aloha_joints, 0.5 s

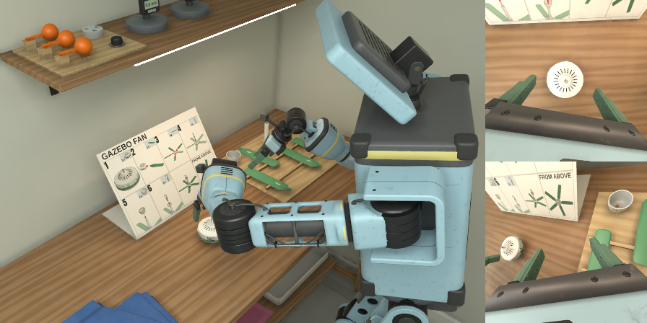R joints 16 22 1 121 -151 85 13, 468 -300 136, 62 17 -77, 6 -98 -17, 88. L joints 87 12 -97 80 -112 62 33, 522 -26 107, 26 -22 -94, -65 -76 0, 110. Torso joints 505. Base. Camera 81 1058 1098, 25 -79 -57, -95 -31 0
[1.526, 0.207, -1.686, 1.391, -1.953, 1.075, 0.569, 1.00, 0.281, 0.391, 0.026, 2.112, -2.630, 1.476, 0.222, 0.80, 0.505, 0.000, 0.000, 0.000]

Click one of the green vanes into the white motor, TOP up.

[1.529, 0.209, -1.685, 1.395, -1.954, 1.076, 0.570, 1.00, 0.397, 0.498, -0.122, 1.979, -2.718, 1.661, 0.528, 0.62, 0.505, 0.000, 0.000, 0.000]
